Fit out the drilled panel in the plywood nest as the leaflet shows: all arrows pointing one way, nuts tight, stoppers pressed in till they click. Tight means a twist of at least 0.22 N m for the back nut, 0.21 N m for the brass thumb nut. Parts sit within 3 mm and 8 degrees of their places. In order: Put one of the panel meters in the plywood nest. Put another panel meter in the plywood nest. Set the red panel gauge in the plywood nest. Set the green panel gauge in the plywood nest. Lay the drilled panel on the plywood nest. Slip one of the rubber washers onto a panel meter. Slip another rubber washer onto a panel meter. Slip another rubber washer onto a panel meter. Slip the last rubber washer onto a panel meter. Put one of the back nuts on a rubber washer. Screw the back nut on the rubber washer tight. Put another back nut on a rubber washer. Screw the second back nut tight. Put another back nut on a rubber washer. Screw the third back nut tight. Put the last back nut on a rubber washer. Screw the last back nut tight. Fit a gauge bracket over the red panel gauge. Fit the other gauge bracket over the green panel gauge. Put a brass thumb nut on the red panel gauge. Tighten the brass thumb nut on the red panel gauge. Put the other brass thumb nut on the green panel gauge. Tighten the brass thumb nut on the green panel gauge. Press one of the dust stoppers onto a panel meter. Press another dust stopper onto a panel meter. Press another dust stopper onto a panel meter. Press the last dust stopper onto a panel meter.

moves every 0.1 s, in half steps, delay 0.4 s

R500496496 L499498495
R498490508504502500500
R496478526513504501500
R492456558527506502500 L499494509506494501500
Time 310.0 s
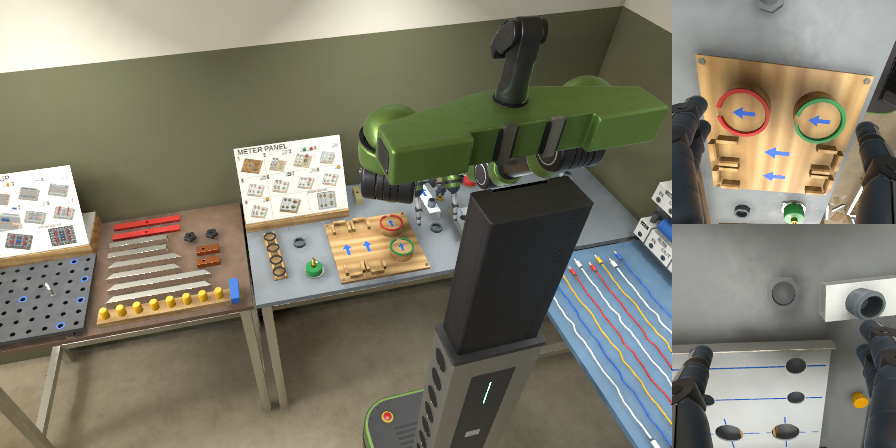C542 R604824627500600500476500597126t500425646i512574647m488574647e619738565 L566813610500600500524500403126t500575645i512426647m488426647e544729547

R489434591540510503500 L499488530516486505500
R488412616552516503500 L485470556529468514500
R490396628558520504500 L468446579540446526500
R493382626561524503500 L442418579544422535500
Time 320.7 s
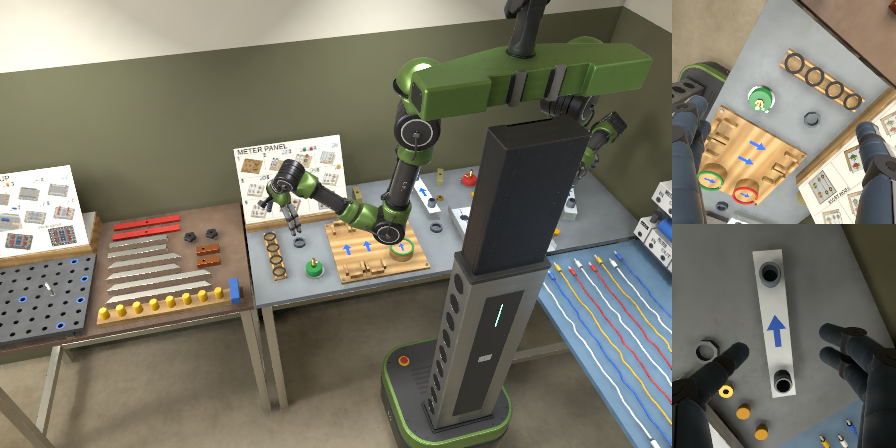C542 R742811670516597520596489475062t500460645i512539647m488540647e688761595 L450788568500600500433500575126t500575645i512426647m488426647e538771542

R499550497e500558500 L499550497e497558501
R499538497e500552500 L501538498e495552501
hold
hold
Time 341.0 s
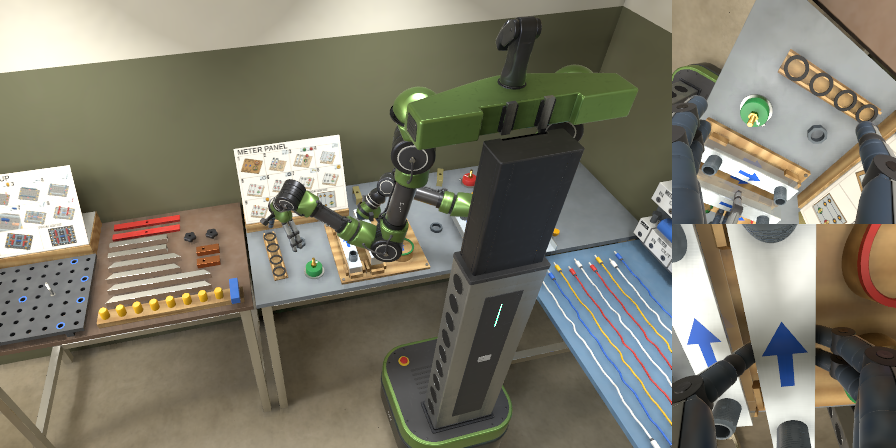C542 R526836600501600500598499521041t500471644i512530647m488530646e624783577 L450805568500600500433500575126t500575645i512426647m488426647e538789542

R501498498
R501500498501500503500
R501504498
R501506498
R501508498
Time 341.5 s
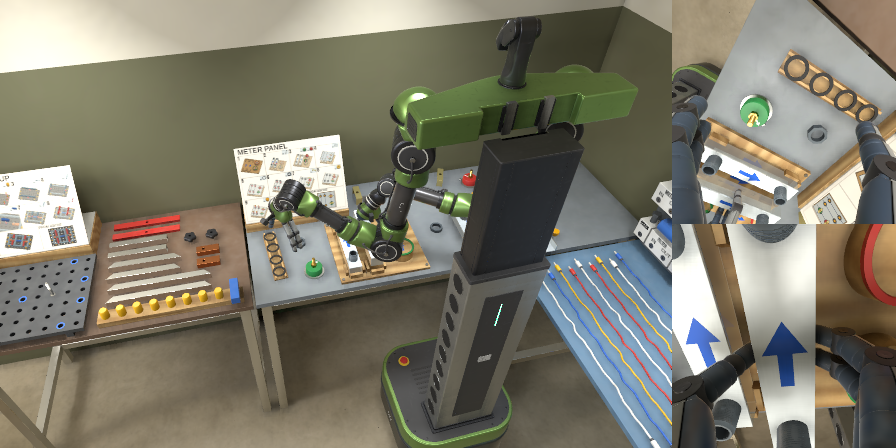C542 R526836600501600500598499521041t500471644i512530647m488530646e625783577 L450805568500600500433500575126t500575645i512426647m488426647e538789542

R501508498
R503508499
R503508499
R503510499
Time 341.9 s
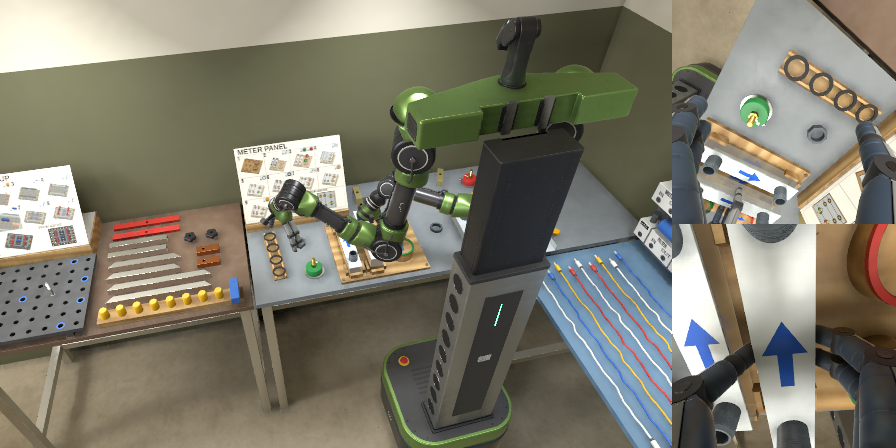C542 R525838600500600500598500521041t500471644i512530647m488530646e625783576 L450805568500600500433500575126t500575645i512426647m488426647e538789542

R503510499t500528490
R501510498
R501508498
R501510498
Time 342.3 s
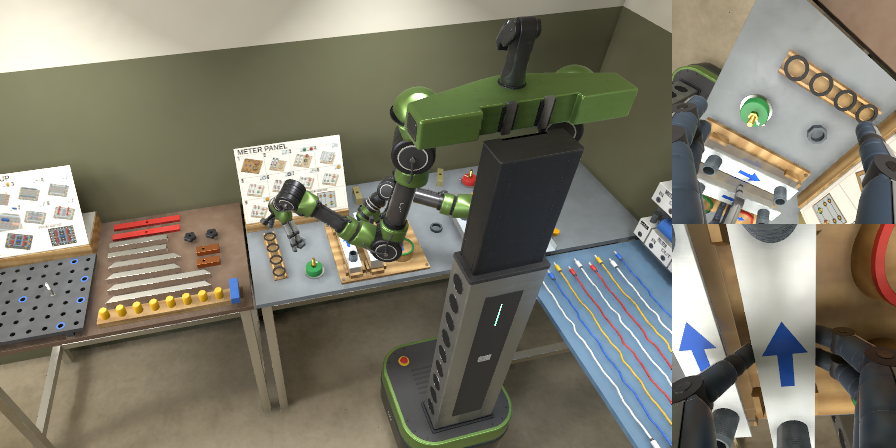C542 R525840600500600500598500521041t500471644i512530647m488530646e625783576 L450805568500600500433500575126t500575645i512426647m488426647e538789542

R501510498
R501510498
R501510498
hold
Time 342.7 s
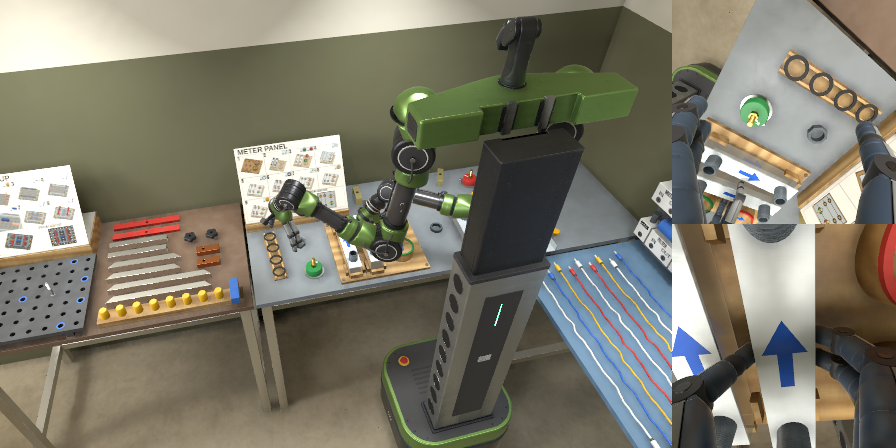C542 R525842600500600500598500521041t500471644i512530647m488530646e625783576 L450805568500600500433500575126t500575645i512426647m488426647e538789542

R503504499
R503494499
hold
hold
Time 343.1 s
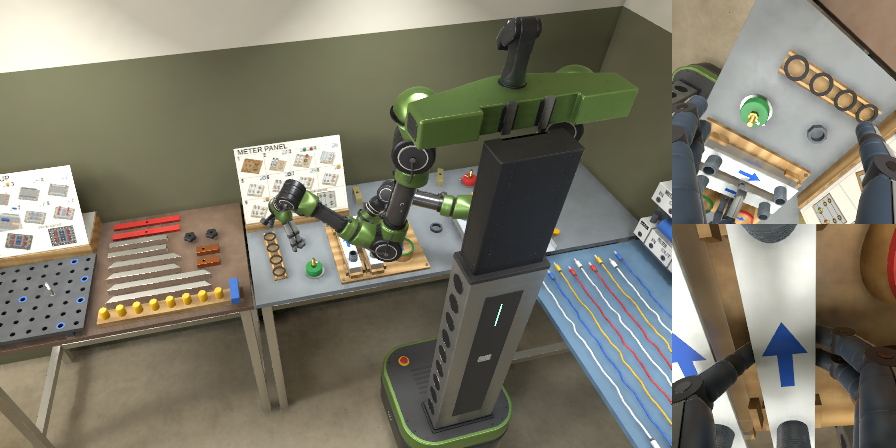C542 R525844600500600500598500521041t500471644i512530646m488530646e625783577 L450805568500600500433500575126t500575645i512426647m488426647e538789542

hold
hold
hold
R502500497t500515496i500486496m500487497
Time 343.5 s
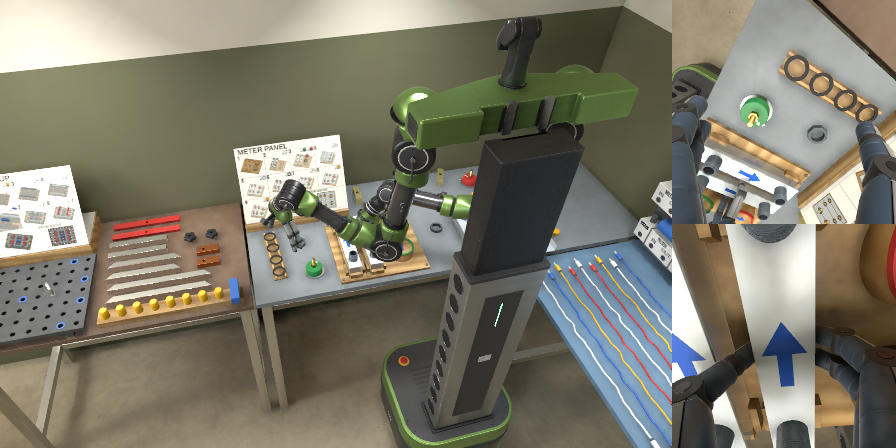C542 R525844600500600500598500521041t500471644i512529646m488529646e625783577 L450805568500600500433501575126t500575645i512426647m488426647e538789542

Rt500501500i500499500m500499500
Rt500499500i500501500m500501500
Rt500498500i500503500m500503500
Rt500497500i500503500m500503500
Rt500492500i500508500m500508500
R503498499t500487500i500512500m500512500
